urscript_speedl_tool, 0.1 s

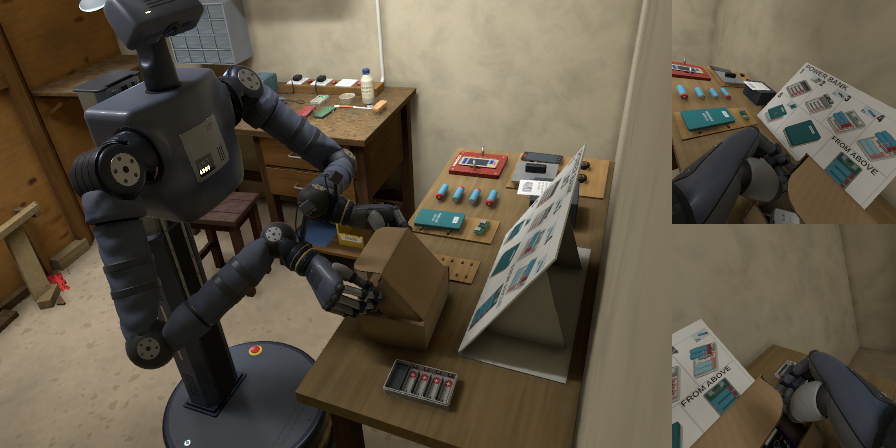R -4 660 786, 88 47 3, 4 0 -100, 0, tips 15 41 124, 21 57 126, 5 55 125, -12 54 121, -28 51 109. L 71 660 942, 52 47 -71, -81 -1 -59, 1, tips 16 -36 125, 22 -53 126, 4 -51 124, -12 -52 121, -27 -49 109. Base. Camera 780, -6 53 84, 99 12 0

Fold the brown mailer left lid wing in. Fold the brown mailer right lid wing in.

speedl(in_tool([0.000, 0.000, 0.000, 0.00, 0.00, 0.00]), a=5) # right
rq_move(255) # right
set_thumb([0.000, 0.000, 0.000]) # right
set_index([0.000, 0.000, 0.000]) # right
set_middle([0.000, 0.000, 0.000]) # right
set_ring([0.000, 0.000, 0.000]) # right
set_little([0.000, 0.000, 0.000]) # right
speedl(in_tool([0.001, -0.002, -0.003, 0.00, 0.02, 0.07]), a=5) # left
rq_move(255) # left
set_thumb([-0.011, -0.005, -0.005]) # left
set_index([0.000, 0.000, 0.000]) # left
set_middle([0.000, 0.000, 0.000]) # left
set_ring([0.000, 0.000, 0.000]) # left
set_little([0.000, 0.000, 0.000]) # left
set_base([0.000, 0.000, 0.00])
